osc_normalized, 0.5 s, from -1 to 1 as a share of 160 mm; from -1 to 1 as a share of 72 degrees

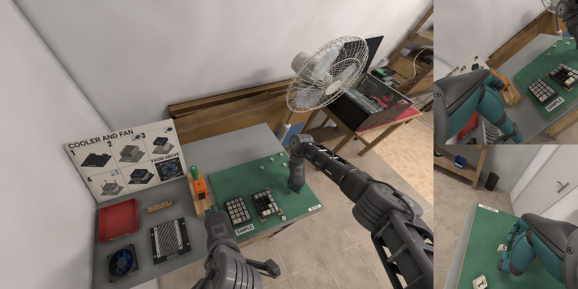R 471 -443 22, 0 -1 -100, -94 33 0, 10, tips 17 29 107, 17 65 108, 7 44 74, -10 40 66. L 314 -53 248, 0 0 -100, -100 0 0, 96, tips 15 12 123, 21 -106 124, 4 -106 125, -13 -107 122. Base. Camera 231 -17 798, 57 -14 -81, -23 -97 0

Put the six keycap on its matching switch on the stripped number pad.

[-0.003, -0.006, -0.054, 0.000, 0.000, 0.000, 0.80, 0.000, 0.000, 0.000, 0.000, 0.000, 0.000, 0.000, 0.000, 0.000, 0.000, 0.000, 0.000, 0.000, 0.000, 0.000, 0.000, 0.000, 0.000, -1.00, 0.000, 0.000, 0.000, 0.000, 0.000, 0.000, 0.000, 0.000, 0.000, 0.000, 0.000, 0.000, 0.000, 0.000, 0.000]
